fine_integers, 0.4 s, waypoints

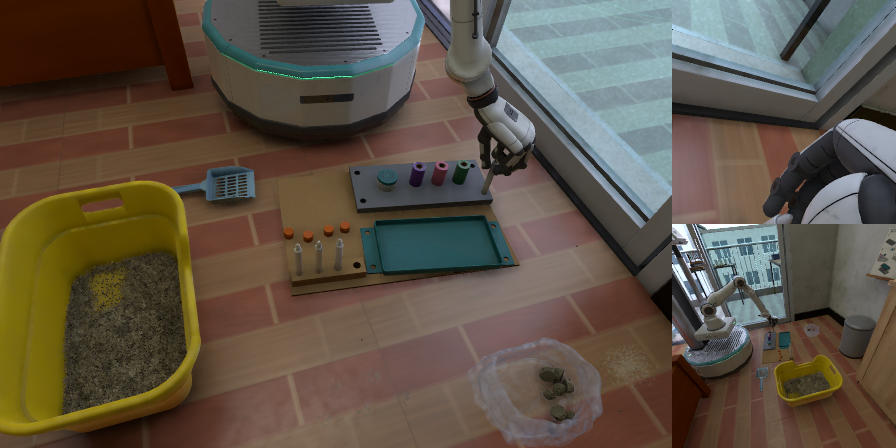R 546 385 133, 0 0 -100, 51 86 0, 10, tips 20 48 177, 35 82 177, 8 75 175, -14 61 79, -31 60 72. Base. Camera 1289 -137 895, -61 11 -78, 14 99 4
54643,38480,13307,-8288,-30286,6,971,2017,4778,17653,3481,8221,17704,817,7537,17506,-1415,6071,7921,-3120,5952,7225,0,0,0

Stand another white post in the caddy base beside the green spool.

56455,34374,18421,-8491,-30229,0,2627,2121,4220,17651,3428,9048,17783,918,8984,17722,-1402,5801,8993,-3052,5660,8030,12,4,3
